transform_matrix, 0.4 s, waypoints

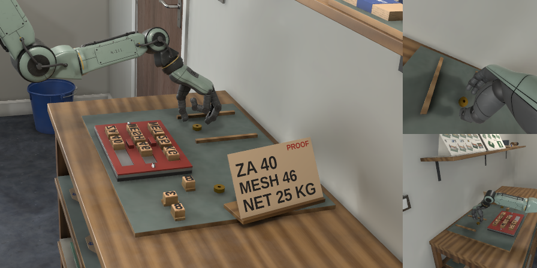R 712 -78 56, 2 -2 -100, 81 -58 3, 49, tips 20 21 149, 30 90 150, 8 89 149, -14 49 80. Base. Camera -223 -1646 819, 47 78 -41, 87 -50 5
matrix: 0.580 0.814 0.021 0.712 0.815 -0.580 -0.020 -0.078 -0.004 0.029 -1.000 0.056; gripper: 0.049; thumb: 0.020 0.021 0.149; index: 0.030 0.090 0.150; middle: 0.008 0.089 0.149; ring: -0.014 0.049 0.080
base: 0.000 0.000 0.000

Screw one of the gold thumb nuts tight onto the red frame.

matrix: 0.576 0.817 0.029 0.714 0.817 -0.576 -0.019 -0.077 0.001 0.035 -0.999 0.053; gripper: 0.046; thumb: 0.020 0.024 0.149; index: 0.030 0.089 0.150; ring: -0.014 0.049 0.079
